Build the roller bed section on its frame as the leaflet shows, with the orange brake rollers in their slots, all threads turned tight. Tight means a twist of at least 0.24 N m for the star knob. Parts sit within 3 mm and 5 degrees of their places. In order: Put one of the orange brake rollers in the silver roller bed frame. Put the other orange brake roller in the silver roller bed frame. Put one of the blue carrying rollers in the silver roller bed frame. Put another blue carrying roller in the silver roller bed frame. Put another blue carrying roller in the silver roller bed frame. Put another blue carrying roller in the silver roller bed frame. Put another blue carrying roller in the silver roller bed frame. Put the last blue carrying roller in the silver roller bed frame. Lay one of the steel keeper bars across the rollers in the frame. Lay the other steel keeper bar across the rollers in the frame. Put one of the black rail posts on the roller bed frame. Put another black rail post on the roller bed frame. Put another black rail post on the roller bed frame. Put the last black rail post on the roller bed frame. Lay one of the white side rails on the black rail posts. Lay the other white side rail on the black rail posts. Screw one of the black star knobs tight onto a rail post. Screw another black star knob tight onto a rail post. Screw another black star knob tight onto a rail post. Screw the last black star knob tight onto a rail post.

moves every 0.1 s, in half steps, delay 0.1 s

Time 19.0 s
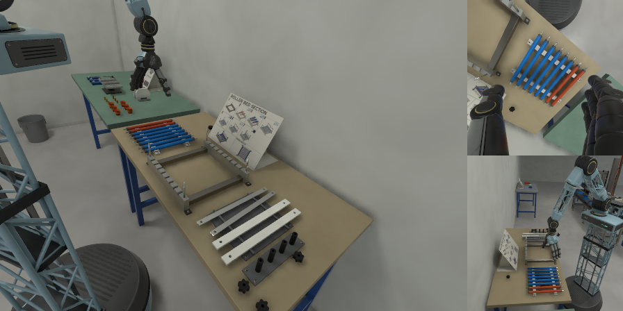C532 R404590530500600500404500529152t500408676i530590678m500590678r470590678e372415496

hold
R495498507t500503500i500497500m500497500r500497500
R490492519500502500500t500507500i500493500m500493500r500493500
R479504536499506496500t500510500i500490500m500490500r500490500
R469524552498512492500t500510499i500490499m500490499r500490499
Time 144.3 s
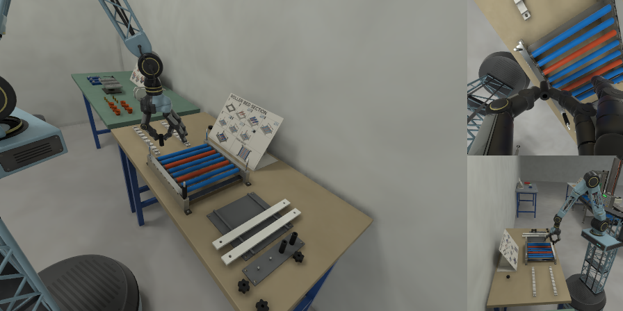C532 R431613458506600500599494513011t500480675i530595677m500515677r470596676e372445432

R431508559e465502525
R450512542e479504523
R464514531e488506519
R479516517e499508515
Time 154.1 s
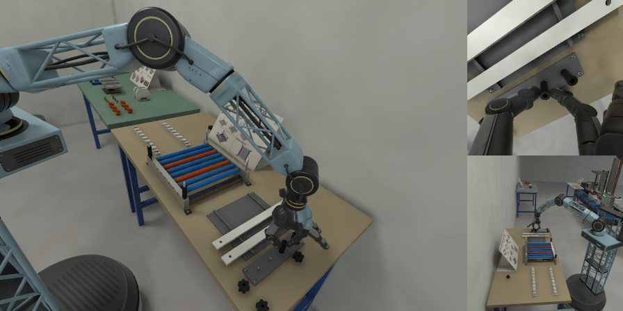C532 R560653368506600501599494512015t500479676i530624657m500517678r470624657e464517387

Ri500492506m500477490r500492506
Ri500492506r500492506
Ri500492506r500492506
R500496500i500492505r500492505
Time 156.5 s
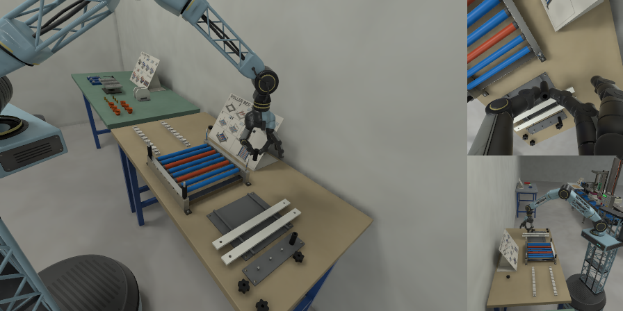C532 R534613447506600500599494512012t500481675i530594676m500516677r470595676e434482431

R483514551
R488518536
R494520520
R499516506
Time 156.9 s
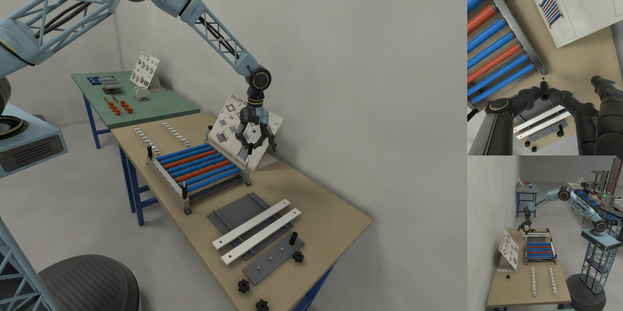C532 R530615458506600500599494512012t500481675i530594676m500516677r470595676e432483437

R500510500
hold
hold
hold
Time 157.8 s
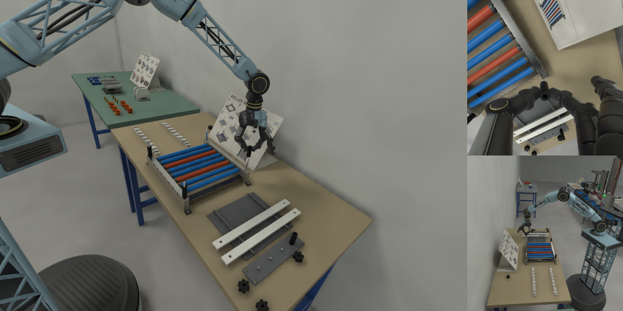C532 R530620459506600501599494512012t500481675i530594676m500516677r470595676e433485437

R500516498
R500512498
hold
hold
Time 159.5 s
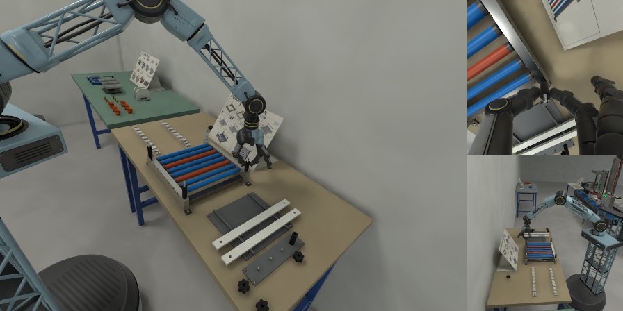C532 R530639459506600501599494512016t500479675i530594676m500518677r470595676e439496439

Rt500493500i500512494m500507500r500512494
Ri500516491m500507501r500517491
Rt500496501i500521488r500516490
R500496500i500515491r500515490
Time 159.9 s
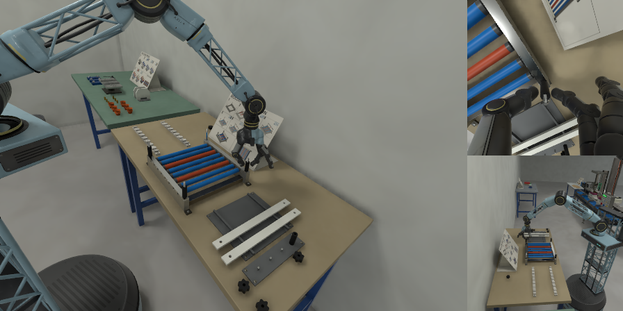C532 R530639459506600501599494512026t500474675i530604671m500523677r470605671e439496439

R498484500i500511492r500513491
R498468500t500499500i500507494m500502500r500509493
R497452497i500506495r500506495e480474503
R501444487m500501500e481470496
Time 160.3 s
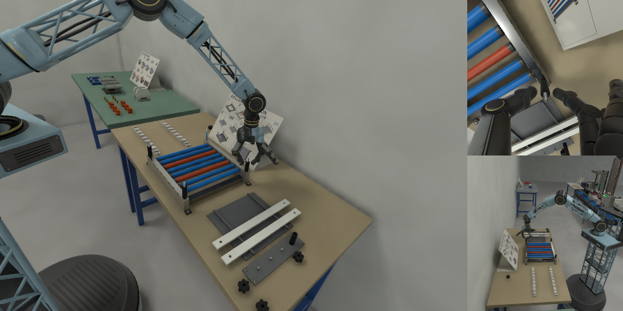C532 R530634459506600501599494512030t500472676i530621660m500526678r470622659e437492439

R511450467e494476481
R525462441e508484465
R540480413
R549488399
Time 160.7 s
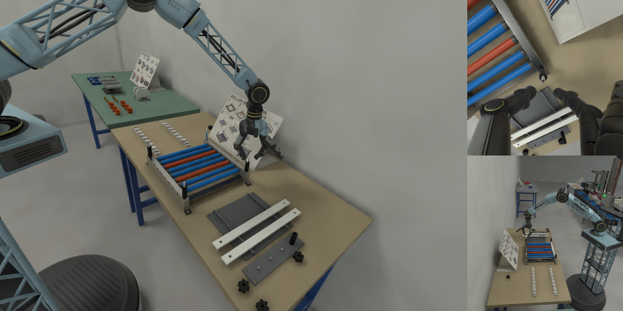C532 R533625451506600501599494512032t500471676i530624657m500527678r470625657e437489433

R551494390
R552500387
R552506387
R553510389
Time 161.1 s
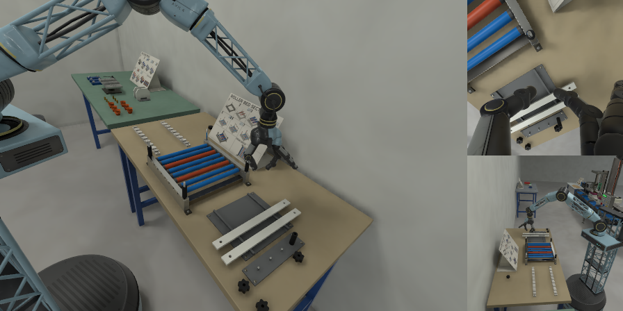C532 R543624431505600501599494512032t500471676i530624657m500527678r470625657e443490424

R553512389
R552516387
R553518389
R553522389
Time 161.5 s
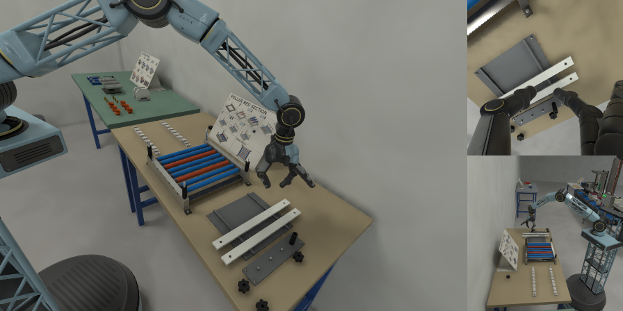C532 R554627408505600501599495512032t500471676i530624657m500527678r470625657e452497410

R552526396
R547532403
R539534421
R529534440498500498500
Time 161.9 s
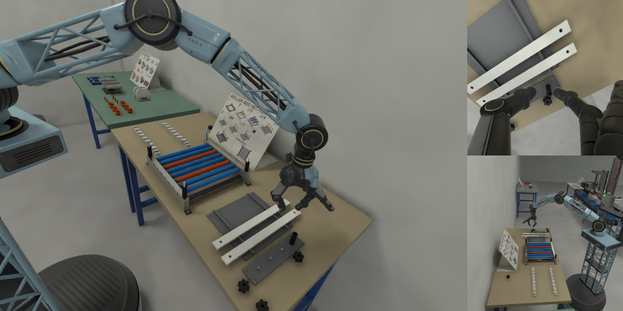C532 R565632386505600501599495512032t500471676i530624657m500527678r470625657e460509397

R518532463
R510532479
R506526492
R502518500
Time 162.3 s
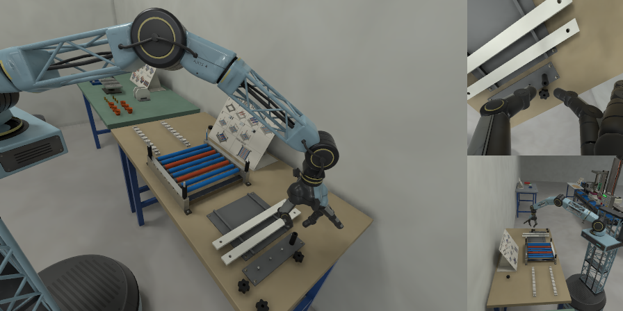C532 R570639377505600500599495512032t500471676i530624657m500527678r470625657e464518391

R500510502
hold
hold
hold
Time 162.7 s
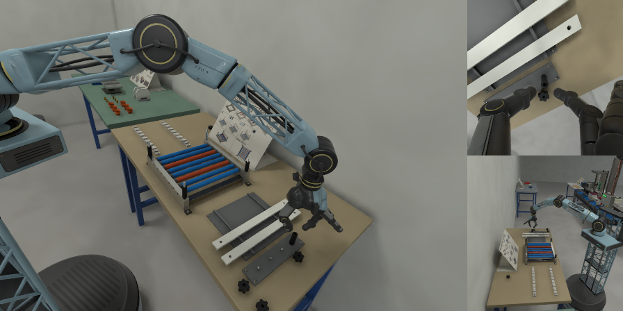C532 R570642377506600500599495512032t500471676i530624657m500527678r470625657e464520391

hold
R498514500502500500500
R500530500
R500544500502500500500
R502546500t500502500m500499500
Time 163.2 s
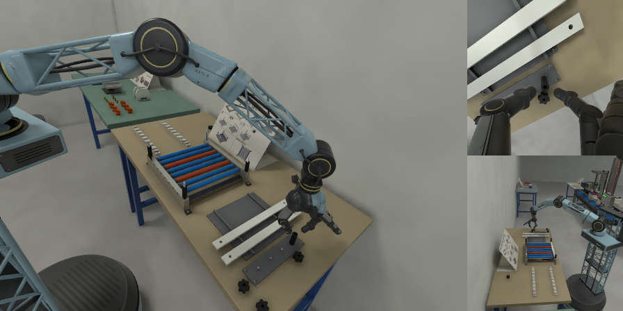C532 R570646377506600501599494512032t500471676i530624657m500527678r470625657e465522391

R500538500t500505500m500495500
R502524500
R500512500t500505500m500496500
Rt500505500m500495500
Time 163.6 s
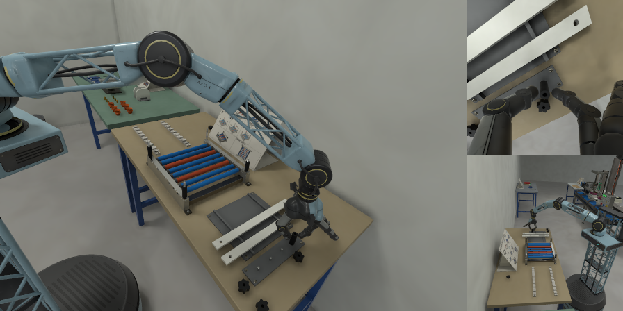C532 R570653377506600501599494512024t500475676i530624657m500523678r470625657e466527390

Rt500505500
Rt500505500m500495500
Rt500505500m500495500
Rt500503499m500496499
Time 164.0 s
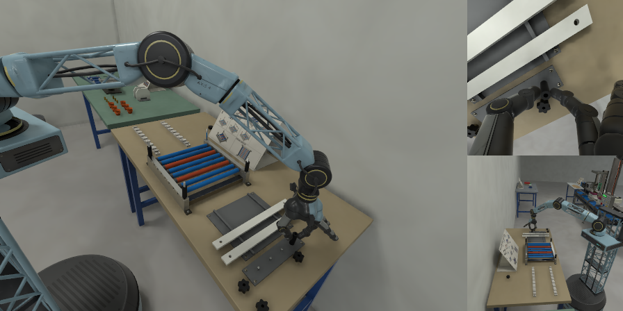C532 R570653377506600501599494512016t500480676i530624657m500519678r470625657e466527390

R500496500t500508496i500497502m500486494r500495504
R500484500t500514493i500493506m500477489r500493506
R498468502t500516493i500493506m500475488r500493506
R491452512t500516493i500492506r500492506
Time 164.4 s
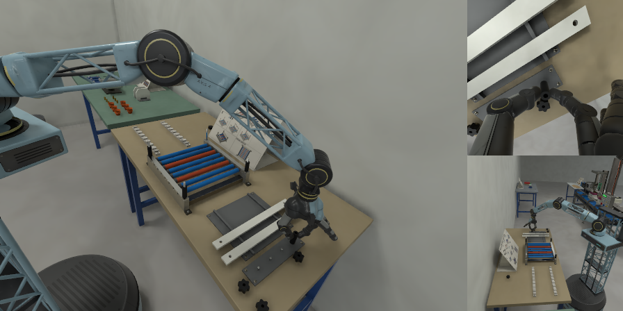C532 R571651377506600501599494512012t500482675i530620661m500517677r470620661e466527390

R482444527i500492506r500492506
R467442553i500492506r500492506
R450448579i500492505r500492505
R440454598i500492505r500492505
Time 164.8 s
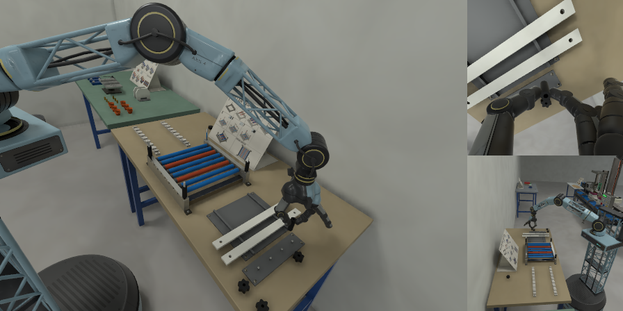C532 R564639387506600501599493512011t500482675i530610669m500517677r470610669e461511397

R435456603i500494504r500492505
R434460605i500493504r500492504e453432570
R432462608e453438570
R433466610i500498501r500496502e452444567
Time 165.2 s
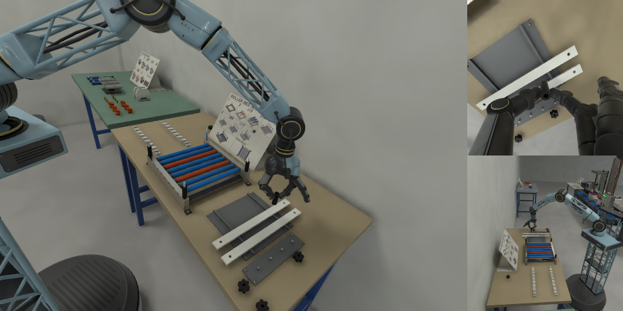C532 R552632405507600501599493512011t500482675i530602673m500517677r470601674e453499407

R432468606i500498501r500495502e450448561
R432472606500500502500e448454559
R430470608e448458559
R431472610
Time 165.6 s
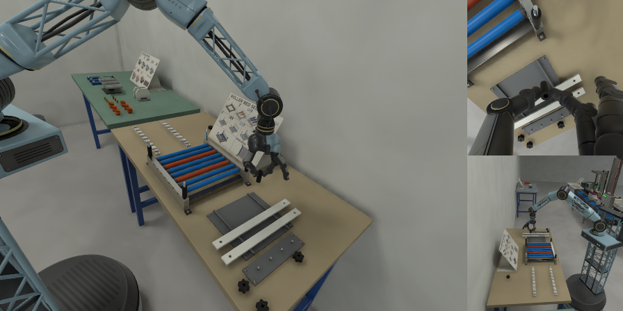C532 R538625428507600501599493512011t500482675i530600674m500517677r470595676e442487420

R433474610
R432476608
R430476608
R430478608
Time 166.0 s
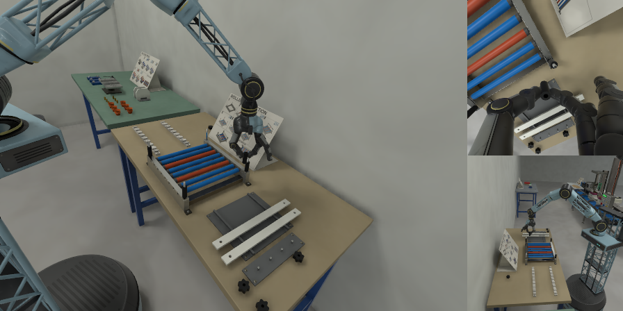C532 R523620450506600501599493512011t500482675i530600675m500517677r470595676e431480432

R431478610
R431482610
R431484610
R431484610
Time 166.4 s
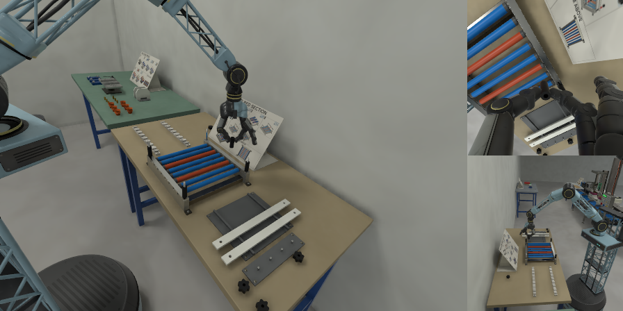C532 R507615476506600501599494512011t500482675i530600675m500517677r470595676e416474445

R431486610
R431490610
R431494610
R430498608
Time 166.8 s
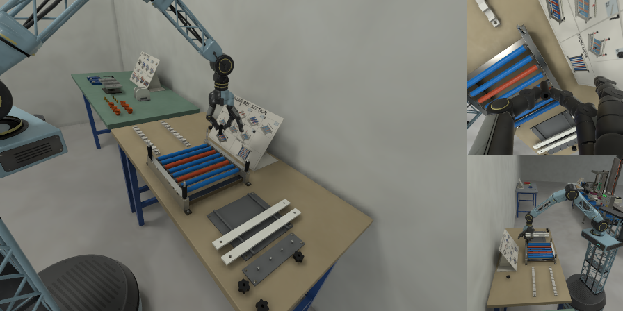C532 R494613496506600501599494512011t500482675i530600675m500517677r470595676e408474453

R433500604
R442506589
R455510572
R469512552
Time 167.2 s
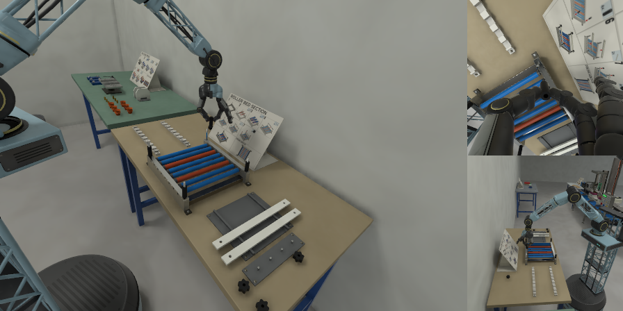C532 R481614516506600501599494512011t500482675i530600675m500517677r470595676e400476462

R477514536
R488516519
R495514507
R500510500
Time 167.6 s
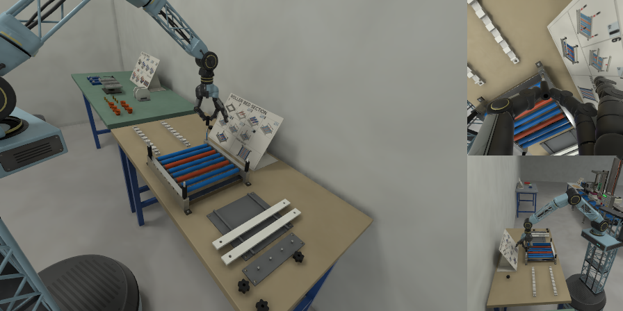C532 R477617522506600501599494512011t500482675i530600675m500517677r470595676e397479467

hold
R500500500
hold
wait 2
R498508498500500498500
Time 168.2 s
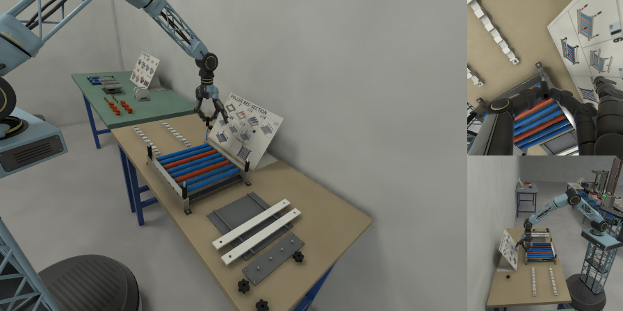C532 R477618522506600501599494512011t500482675i530600675m500517677r470595676e398479467

R497514497499500496500
R498520498499500496500
R500520498
R500518498
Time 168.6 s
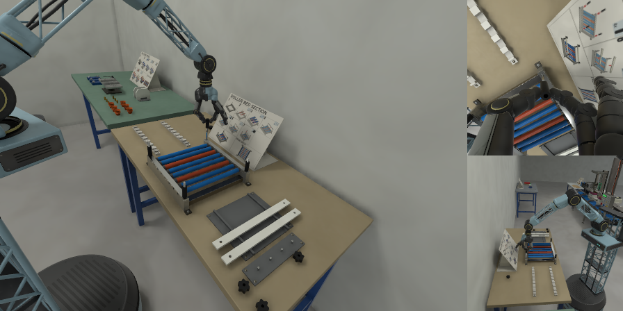C532 R476621522508600501599492512011t500482675i530600675m500517677r470595676e397481468

R500512498
hold
hold
hold
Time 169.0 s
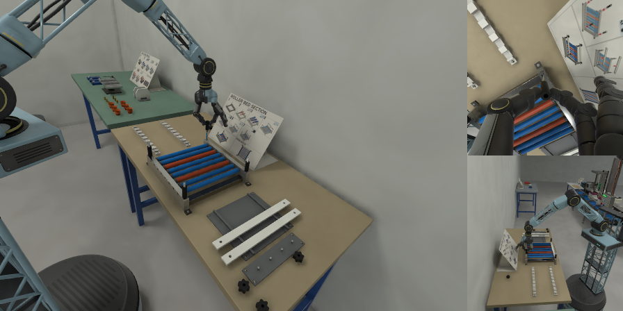C532 R476623522508600501599492512011t500482675i530600675m500517677r470595676e398481469

R500514500
R500528500
R500546500
R500554500
R500554500
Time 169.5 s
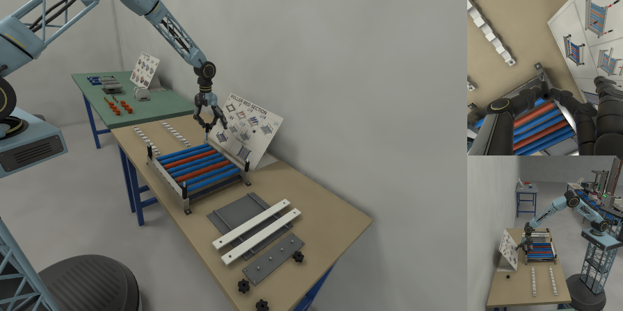C532 R476628522508600501599492512011t500482675i530600675m500517677r470595676e399484470

R500542500t500512496i500499500m500481492
R498530500t500504499m500493498
R500518500t500499500i500501500m500501500
R500510500i500501500
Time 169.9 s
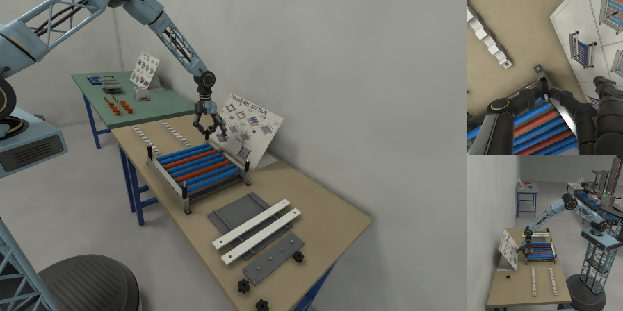C532 R476637522508600500599492512012t500481675i530598675m500517677r470595676e402489473

Rt500499500
Rm500500499
Rt500497500m500502500
Rt500493500i500508495m500506500r500510495
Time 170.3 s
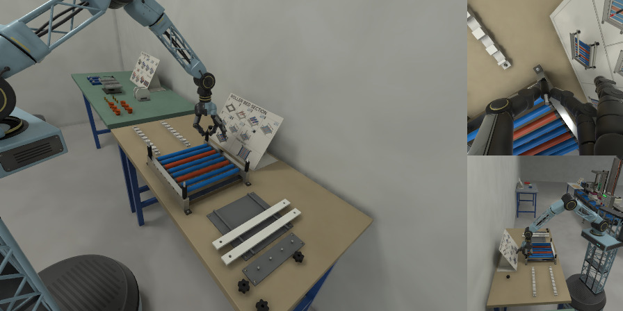C532 R476639522508600501599492512016t500480675i530600675m500519677r470595676e402490473

Rt500492500i500514491m500507500r500519489
Rt500495500i500518487m500505500r500520488
R500498500i500515490r500519487
R498486500i500512491r500513491
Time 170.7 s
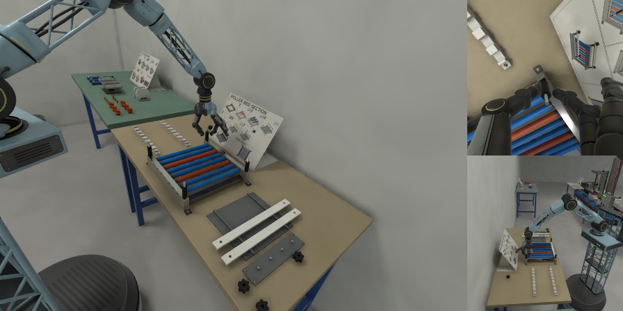C532 R476639522508600501599492512029t500473676i530612667m500525677r470610668e402490473

R498468500i500508494r500509493
R496450499e478474493
R496444499e475470491
R498450500e481474490
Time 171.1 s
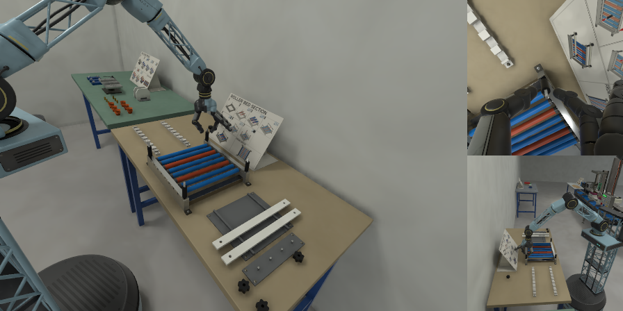C532 R476633522508600501599492512029t500473676i530624658m500526678r470624658e400487472

R500464500e490482490
R502482500e495492495
R500494500e498498498
hold
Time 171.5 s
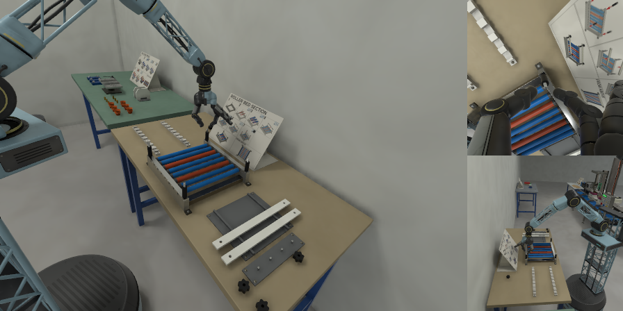C532 R476625522508600501599492512030t500473676i530624657m500526678r470624657e397483470

hold
Rt500499501m500500501
Rt500490504i500496504m500509504r500496504
Rt500471507i500487510m500524505r500485511
Rt500449503i500475516m500547503r500476516
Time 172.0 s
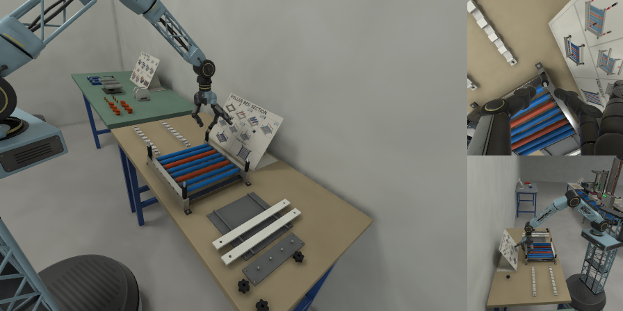C532 R476625522508600501599492512038t500468678i530622659m500530680r470623659e397483470

Rt500444497i500477514m500550498r500476515
Rt500461495i500478511m500537496r500479511
Rm500522495
Rt500488496m500511497
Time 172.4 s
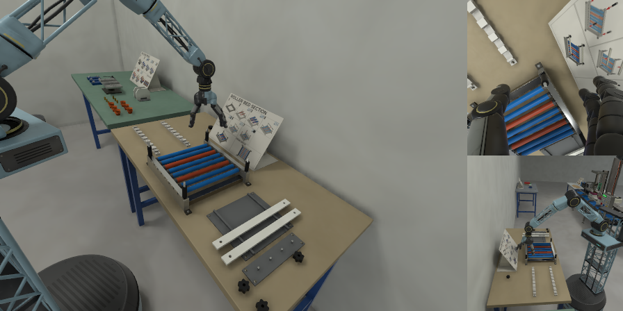C532 R476625522508600501599492512144t500415679i530595676m500582680r470595676e397483470

hold
R500498498t500498498i500497500m500500499r500497500
R503486493t500505499i500494500m500495499r500494500
R507470486t500509500i500491500m500491500r500492500
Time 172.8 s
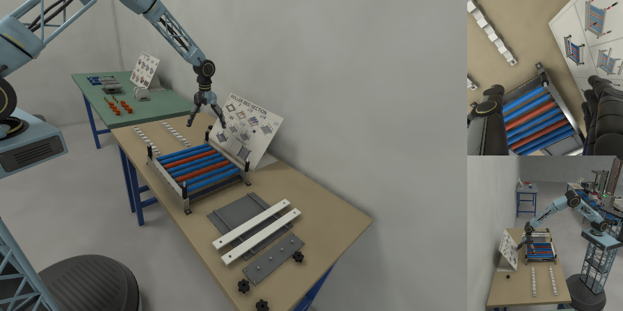C532 R476625522508600501599492512152t500408676i530589678m500588678r470589678e397483470

R518458463500498500500t500510499i500490500m500490500r500491500
R529456440500496500500t500510500i500490500m500490500r500490500
R543464412500492500500t500509500i500490500m500489500r500489500
R552474396498486500500t500507500i500489500m500489500r500489500
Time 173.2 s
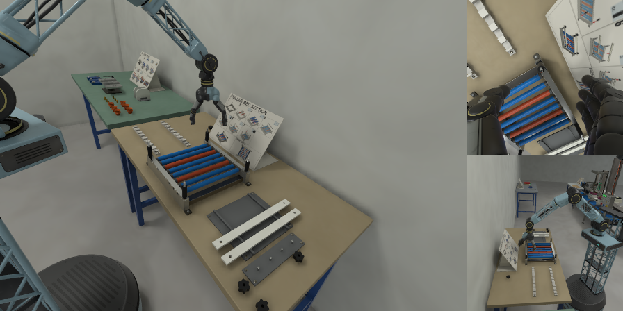C532 R480617513508600501599492514132t500420676i530576678m500575678r470577678e397477464

R556484385498478502500t500506500i500489500m500489500r500489500
R558492384498472502500t500506499i500489500m500489500r500489500
R558500384500464502500t500507499i500489500m500489500r500489500
R556504385498456502500t500508500i500488500m500488500r500489500
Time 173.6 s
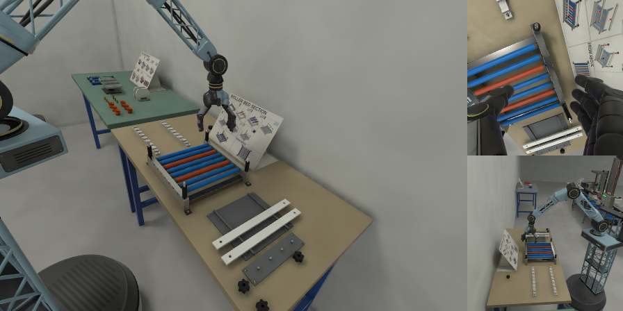C532 R492614489507600502595492531111t500428676i530563678m500562678r470563678e406471451

R556508385498450502500t500509500i500488500m500488500r500489500
R556510387498446502500t500510500i500488500m500488500r500488500
R553514391498442502500t500510500i500488500m500488500r500488500
R550514398498440502500t500510500i500488500m500488500r500488500
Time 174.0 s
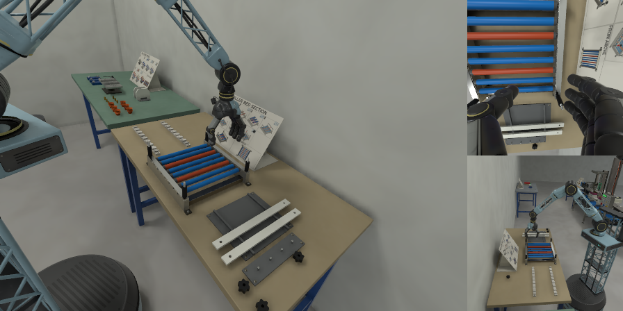C532 R504616466505600503577494564088t500437676i530549678m500548678r470550678e419469434

R546514405498440502500t500511500i500488500m500488500r500489500
R545516410498440500500t500511500i500488500m500488500r500488500
R541518413498440500500t500510500i500489500m500490500r500488500
R542520414498440500500t500511500i500495500m500495500r500494500
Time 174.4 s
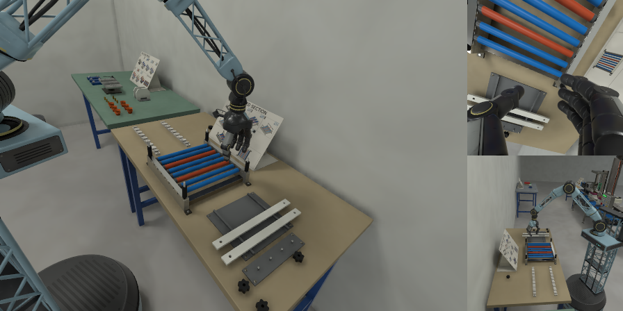C532 R514619444502600504537496593059t500450676i530533678m500533678r470534678e432472415

R542522416498440500500t500511500i500496500m500496500r500495500
R540524417496440501500t500512500m500498500r500497500
R540526415496440501500t500512500i500498500
R540526415498440500500t500502500i500498500m500498500r500497500
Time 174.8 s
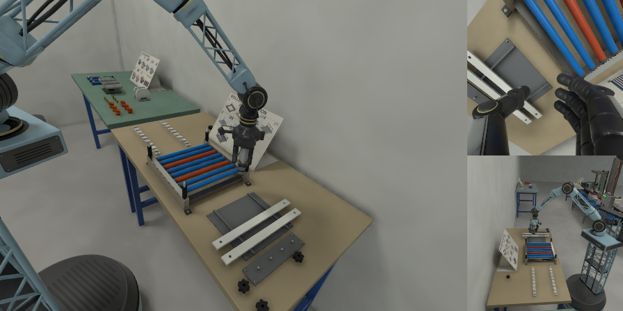C532 R523624427500600502494498600043t500463676i530530678m500529678r470529678e441478401

R541532413498442498500t500507498i500495499m500496499r500495499
R545538410498442498500t500503500i500499500m500501500r500500499
R545548410498442498500t500503500m500500499r500500499
R543554410498448498500t500506499i500498500m500498500r500499500
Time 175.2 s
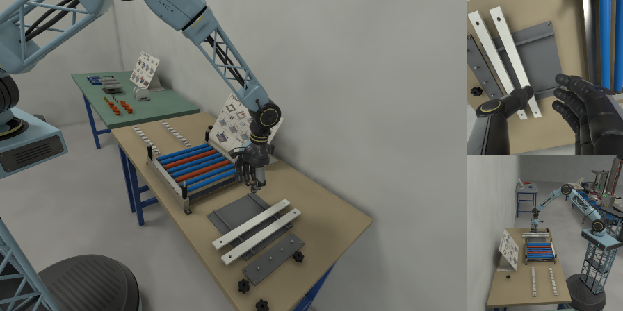C532 R533632408499600500453500588038t500467676i530527678m500528678r470527677e449487387

R534556426500462498500t500502500i500502500m500501500r500502500
R525554449500476498500r500502501
R514548472500488498500
R505540487
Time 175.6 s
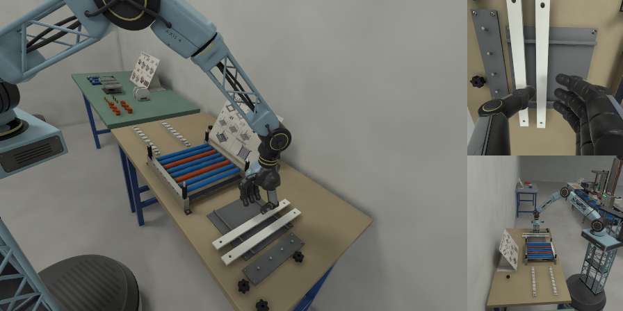C532 R538642397499600500436500577036t500469676i530528678m500528678r470529678e454495379

R503528493
R500520498
hold
hold
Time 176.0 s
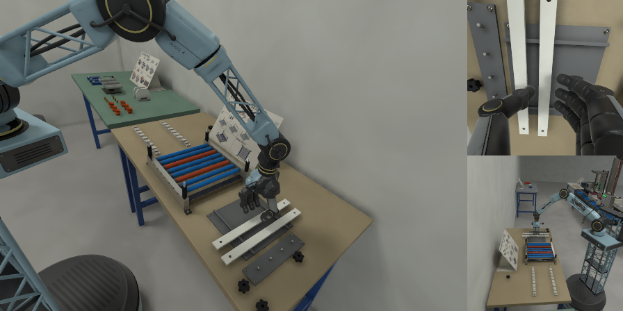C532 R539648396500600500436500577036t500469676i530529678m500529678r470529678e456500378

hold
hold
R500500500
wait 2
R498516502
R499532504
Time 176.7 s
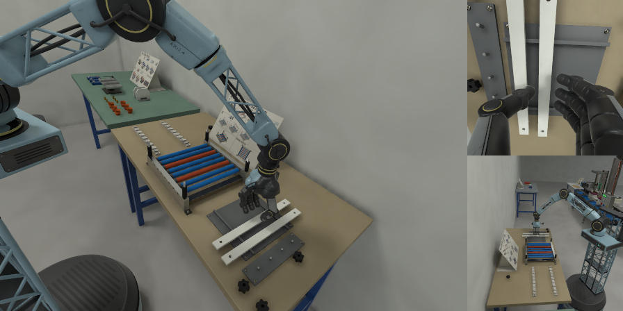C532 R539649396500600500436500577036t500469676i530529678m500529678r470529678e456500378

R499544504502498500500
R498544502
R498534498500500500500
R498524500t500501500i500499500m500499500r500498500
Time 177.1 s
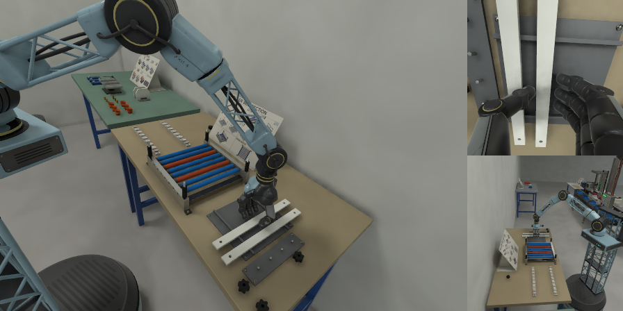C532 R538657396500600500435500576036t500469676i530529678m500529678r470529678e459505378

R500510502t500504500i500496500m500496500r500495500
R500504500r500495500
R500502500t500504500i500496500m500496500r500495500
Rt500504500i500496500m500496500r500495500
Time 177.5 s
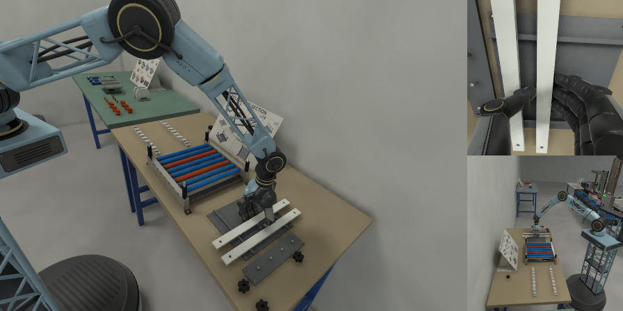C532 R539659396500600500436500576031t500472676i530526678m500526678r470525678e460507378

Rt500499500i500496500m500496500r500495500
Rt500499500i500496500m500496500r500499500
Rt500501500i500501500m500501500r500499500
Rt500509497i500498499m500498499r500496498
R500498500t500517494i500495498m500495498r500492497
R498484500t500520493i500491497m500491497r500490497
